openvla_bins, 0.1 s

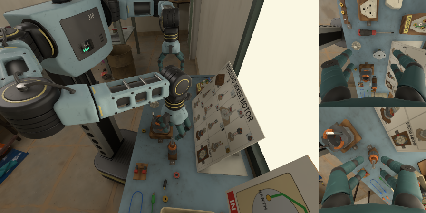R 54 88 549, 6 71 70, 76 42 -50, 36, tips 19 -27 131, 19 25 131, -19 26 131, -19 -26 131. L 59 -199 748, 7 72 69, 99 2 -12, 90, tips 19 53 131, 19 -53 131, -19 -53 131, -19 53 131. Base. Camera 619, -7 -71 -70

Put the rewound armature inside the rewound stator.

128 128 128 128 128 128 91 128 128 128 128 128 128 128 128 128 128 128 128 131 120 132 128 128 128 204 128 128 128 128 128 128 128 128 128 128 128 128 128 128 128
